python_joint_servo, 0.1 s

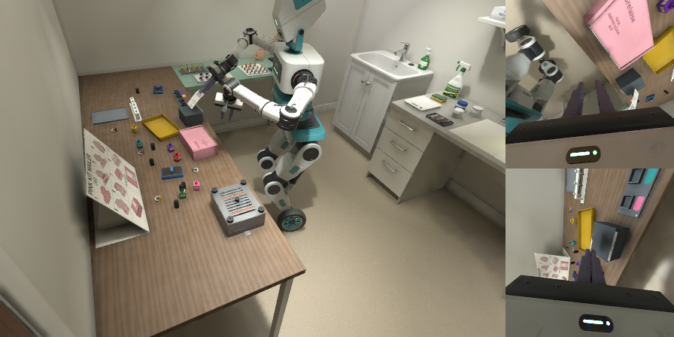R joints 98 59 -109 124 -143 39 -22, 552 -137 175, 71 40 -57, -53 -21 -82, 0. L joints 85 64 -79 114 -72 72 -54, 427 170 180, 6 -50 -86, 97 -16 17, 27. Torso joints 308. Base. Camera 515 1511 953, -14 -76 -64, -99 14 5
right.servo_j([1.710, 1.030, -1.910, 2.166, -2.494, 0.677, -0.377])
right.gripper.move(0.000)
left.servo_j([1.492, 1.123, -1.373, 1.987, -1.257, 1.260, -0.946])
left.gripper.move(0.027)
torso.move(0.308)
base.move(0.000, 0.000, 0.000)

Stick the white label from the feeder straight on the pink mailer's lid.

right.servo_j([1.709, 1.030, -1.910, 2.166, -2.496, 0.676, -0.376])
